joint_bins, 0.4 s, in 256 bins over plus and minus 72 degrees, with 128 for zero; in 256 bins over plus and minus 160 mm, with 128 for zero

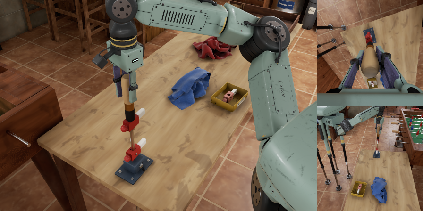R joints 42 121 -70 96 124 -104 149, 653 118 329, 0 0 -100, 100 7 0, 31. Torso joints 618. Base. Camera 96 417 806, 62 -45 -64, -58 -81 0

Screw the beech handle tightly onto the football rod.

128 128 128 128 128 128 128 106 128 128 128 128
